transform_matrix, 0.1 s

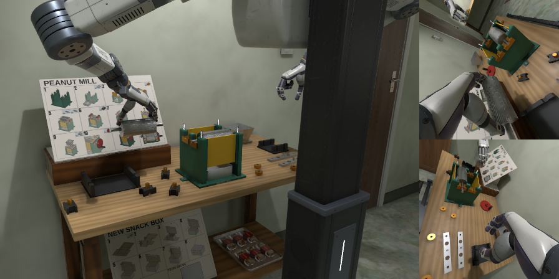R 407 -388 1048, 0 0 -100, 58 82 0, 39, tips 15 20 124, 23 73 125, 6 73 125, -10 41 66, -22 39 59. L 517 234 993, 38 0 -93, 1 100 1, 96, tips 15 15 121, 23 -115 119, 5 -114 123, -12 -108 121, -28 -105 102. Base. Camera -586 644 1261, 81 -52 -28, -54 -84 1
right matrix: -0.817 0.577 0.003 0.407 0.577 0.817 0.003 -0.388 -0.001 0.005 -1.000 1.048; gripper: 0.039; thumb: 0.015 0.020 0.124; index: 0.023 0.073 0.125; middle: 0.006 0.073 0.125; ring: -0.010 0.041 0.066; little: -0.022 0.039 0.059
left matrix: -0.926 0.014 0.378 0.517 0.017 1.000 0.003 0.234 -0.378 0.009 -0.926 0.993; gripper: 0.096; thumb: 0.015 0.015 0.121; index: 0.023 -0.115 0.119; middle: 0.005 -0.114 0.123; ring: -0.012 -0.108 0.121; little: -0.028 -0.105 0.102
base: 0.000 0.000 0.000

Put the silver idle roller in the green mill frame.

right matrix: -0.817 0.577 0.005 0.406 0.577 0.817 0.003 -0.389 -0.002 0.006 -1.000 1.048
left matrix: -0.926 0.014 0.378 0.505 0.016 1.000 0.003 0.192 -0.378 0.009 -0.926 1.030; thumb: 0.011 -0.007 0.125; index: 0.021 -0.099 0.123; middle: 0.004 -0.097 0.126; ring: -0.012 -0.109 0.121; little: -0.028 -0.106 0.102
